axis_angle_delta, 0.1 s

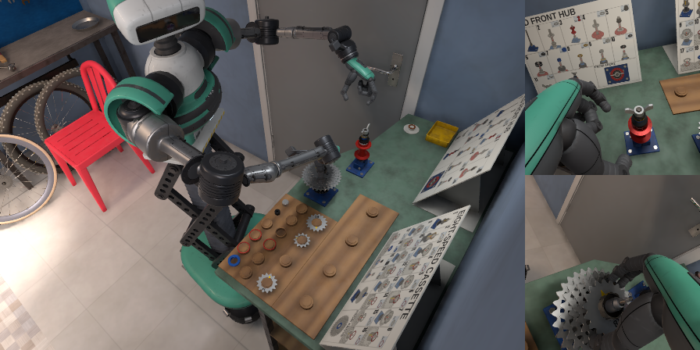R 444 -4 126, 1 1 -100, -17 99 0, 72, tips 15 3 124, 24 90 125, 6 91 125, -10 41 59, -21 41 53. L 525 213 251, -8 -42 -90, -98 19 -1, 40, tips 15 -9 117, 15 -85 118, 6 -43 75, -9 -40 66, -21 -39 60. Base. Camera 567 -792 995, -26 62 -74, 95 28 -10

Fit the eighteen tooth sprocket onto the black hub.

right position: 0.0 0.0 0.0; gripper: 7.2; thumb: 0.0 -0.1 0.0; index: 0.0 0.1 0.0; middle: 0.0 0.1 0.0; ring: 0.0 0.0 0.0; little: 0.1 0.0 0.0
left position: 0.0 0.0 0.0; gripper: 4.0; thumb: 0.0 -0.1 0.0; index: 0.0 0.0 0.0; middle: 0.0 0.0 0.0; ring: 0.0 0.0 -0.1; little: 0.0 0.0 0.0
